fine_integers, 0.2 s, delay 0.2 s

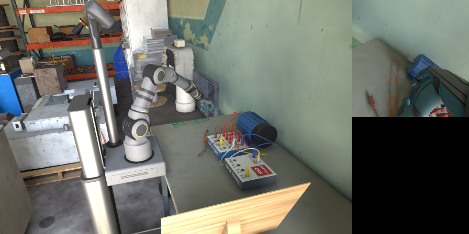R 515 259 160, 5 11 -99, 98 -20 2, 19, tips 14 18 90, 14 61 92, 5 37 62. Base. Camera 39 -1062 764, 18 89 -41, 97 -23 -6
51456,25891,16029,-23806,-19547,-1664,1850,1371,1768,9003,1410,6072,9159,521,3686,6194,0,0,0

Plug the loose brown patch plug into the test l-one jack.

51685,28170,7860,-24112,-14269,-6590,1854,1379,1768,8996,1334,6151,9118,522,3696,6127,-1,15,-1
